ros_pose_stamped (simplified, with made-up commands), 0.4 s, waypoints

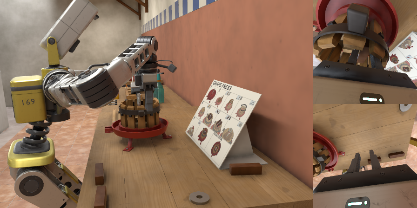R 321 -331 233, 0 0 -100, -24 -97 0, 28. L 420 -9 153, -9 -41 -91, 97 -24 1, 33. Base. Camera -2 -1181 445, 37 90 -22, 92 -39 -3
right_pose: {position: {x: 0.3212, y: -0.3308, z: 0.2330}, orientation: {x: -0.993, y: 0.121, z: 0.003, w: 0.002}}
right_gripper: {position: 0.0282}
left_pose: {position: {x: 0.4199, y: -0.0092, z: 0.1530}, orientation: {x: 0.770, y: 0.600, z: -0.169, w: 0.138}}
left_gripper: {position: 0.0331}
base: {forward: 0.0000, left: 0.0000, turn_left: 0.000}

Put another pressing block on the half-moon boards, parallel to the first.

right_pose: {position: {x: 0.3154, y: -0.3471, z: 0.2244}, orientation: {x: -0.987, y: 0.161, z: 0.004, w: 0.001}}
left_pose: {position: {x: 0.4199, y: -0.0091, z: 0.1698}, orientation: {x: 0.769, y: 0.601, z: -0.172, w: 0.133}}
base: {forward: -0.0001, left: -0.0001, turn_left: 0.000}
